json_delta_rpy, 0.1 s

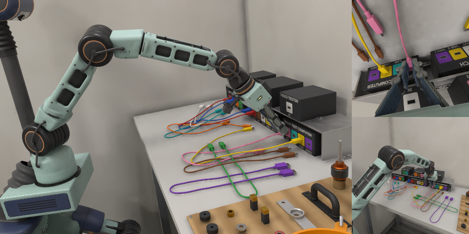R 762 -36 49, 56 12 -82, -21 98 0, 11. Base. Camera 464 -976 444, -2 95 -32, 99 -3 -14

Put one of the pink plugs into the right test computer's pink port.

{"arm": {"rotation": {"roll": 0.0, "pitch": -0.2, "yaw": 0.4}, "grip": 0.19}}
